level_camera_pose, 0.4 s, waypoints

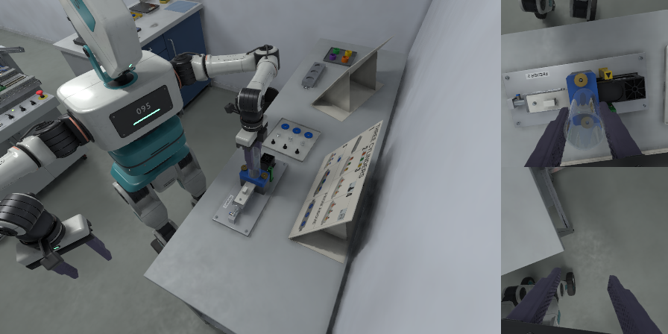R -437 663 234, 0 100 0, -84 0 -54, 72. L -16 704 603, 0 100 1, 46 -1 89, 46. Base. Camera 872, -3 77 63, 100 4 0
R391666309500600500416500446072 L496676401500600501546499589046 B500500500

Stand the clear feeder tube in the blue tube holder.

R391666309500600500415500447072 L496677401500600501546499589036
